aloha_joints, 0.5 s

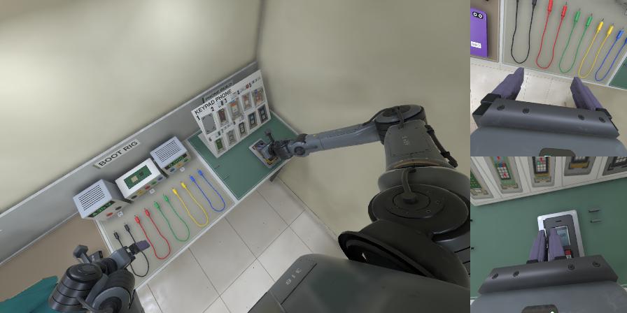R joints 34 69 -87 96 -1 -27 -91, 442 -409 56, 58 1 -82, 2 -100 0, 10. L joints -8 11 -6 128 38 -115 160, 370 269 227, 12 -10 -99, 9 -99 11, 94. Torso joints 600. Base. Head -40 66. Camera 206 -38 890, 31 -26 -91, -64 -77 0
[-0.133, 0.198, -0.102, 2.228, 0.655, -2.014, 2.789, 1.00, 0.585, 1.201, -1.527, 1.682, -0.011, -0.470, -1.595, 0.11, 0.600, 0.000, 0.000, 0.000, -0.693, 1.150]

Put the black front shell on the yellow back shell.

[-0.133, 0.198, -0.102, 2.228, 0.655, -2.014, 2.789, 1.00, 0.574, 1.194, -1.532, 1.674, 0.021, -0.468, -1.608, 0.10, 0.600, 0.000, 0.000, 0.000, -0.693, 1.150]
